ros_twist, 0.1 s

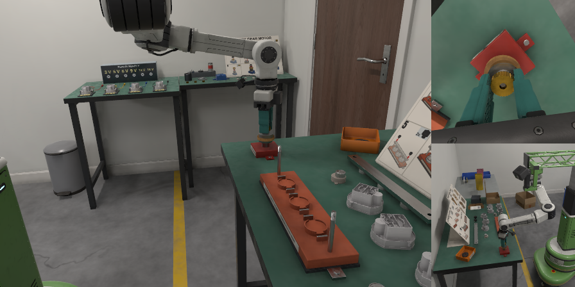R 641 319 85, 0 0 -100, 49 87 0, 29. Base. Camera 409 -632 411, 7 93 -36, 99 -9 -4

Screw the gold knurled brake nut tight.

twist: {linear: {x: 0.000, y: 0.000, z: 0.000}, angular: {x: 0.00, y: 0.00, z: -2.11}}
gripper: {position: 0.000}
cmd_vel: {linear: {x: 0.000, y: 0.000}, angular: {z: 0.00}}
